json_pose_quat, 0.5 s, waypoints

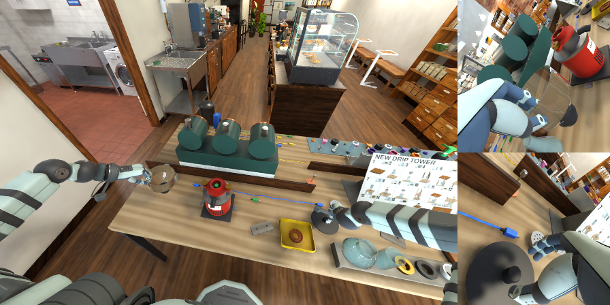R 502 -386 860, 0 0 -100, 85 -53 0, 50, tips 12 8 105, 20 71 105, 5 70 106, -8 34 56. L 434 411 1028, 15 -16 -98, -68 70 -22, 0, tips 13 -33 104, 20 -44 105, 6 -45 105, -8 -35 48. Base. Head 10 45. Camera 134 16 1563, 70 12 -71, 17 -98 0
{"right": {"position": [0.502, -0.386, 0.860], "rotation": [0.001, 0.874, 0.486, 0.002], "gripper": 0.050, "thumb": [0.012, 0.008, 0.105], "index": [0.020, 0.071, 0.105], "middle": [0.005, 0.070, 0.106], "ring": [-0.008, 0.034, 0.056]}, "left": {"position": [0.434, 0.411, 1.028], "rotation": [0.040, -0.376, 0.920, -0.104], "gripper": 0.000, "thumb": [0.013, -0.033, 0.104], "index": [0.020, -0.044, 0.105], "middle": [0.006, -0.045, 0.105], "ring": [-0.008, -0.035, 0.048]}, "base": [0.000, 0.000, 0.000], "head": [0.176, 0.784]}

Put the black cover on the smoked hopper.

{"right": {"position": [0.503, -0.386, 0.860], "thumb": [0.013, 0.009, 0.104], "middle": [0.005, 0.071, 0.105]}, "left": {"position": [0.440, 0.317, 1.112], "rotation": [0.040, -0.391, 0.913, -0.108], "thumb": [0.017, -0.061, 0.089], "index": [0.016, -0.029, 0.097], "middle": [0.004, -0.029, 0.096]}}
